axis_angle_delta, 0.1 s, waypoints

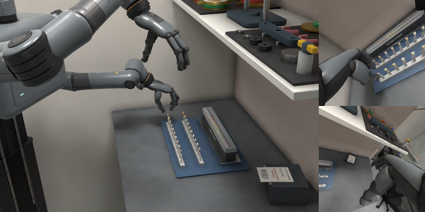R 496 95 470, 0 0 -100, 100 0 0, 96, tips 17 -13 122, 29 106 123, 6 107 125, -18 107 121. L 314 507 101, 10 6 -99, -81 -58 -11, 24, tips 23 -30 124, 25 -64 124, 6 -76 125, -15 -76 121. Base. Camera 890 -783 804, -38 81 -44, 91 41 -4

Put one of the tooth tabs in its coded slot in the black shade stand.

right position: 0.0 0.0 0.1
left position: 0.1 0.3 -4.2; rotation: 0.11 0.06 -0.99 0.4; gripper: 2.5; thumb: 0.0 0.1 0.0; index: 0.0 0.0 0.0; middle: 0.0 0.0 0.0; ring: 0.0 0.0 0.0
base: 0.0 0.0 0.1
